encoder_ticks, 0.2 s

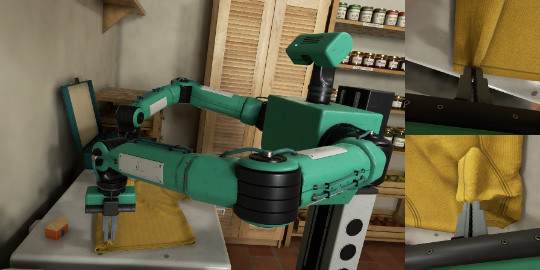R joints 100 35 -107 93 98 -79 -36, 627 -174 66, -1 0 -100, 100 4 -1, 2. L joints 91 30 -98 83 92 -83 -35, 669 152 40, 0 0 -100, -100 -3 0, 5. Torso joints 581. Base. Camera 653 824 473, -26 -94 -24, -96 24 11
3188,2446,835,3108,3163,1146,1637,2,3086,2391,936,2995,3090,1108,1646,5,581,0,0,2048

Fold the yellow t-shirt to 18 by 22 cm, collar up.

3172,2453,830,3126,3145,1162,1651,0,3081,2394,935,3001,3086,1113,1649,6,581,0,0,2048
